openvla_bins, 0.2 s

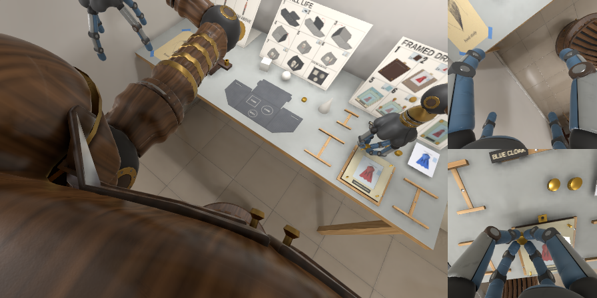R 600 -14 756, 0 44 90, -9 90 -43, 19, tips 0 -19 178, 18 0 178, 0 19 178, -20 0 179. L -358 -401 653, 0 43 90, 89 41 -20, 195, tips 0 110 179, 110 0 179, 0 -110 179, -110 0 179. Base. Camera 734, 0 -43 -90

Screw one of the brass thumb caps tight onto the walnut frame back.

128 130 133 128 128 128 5 128 128 128 128 128 128 128 128 128 128 128 128 128 128 128 128 128 128 255 128 128 128 128 128 128 128 128 128 128 128 128 128 128 128
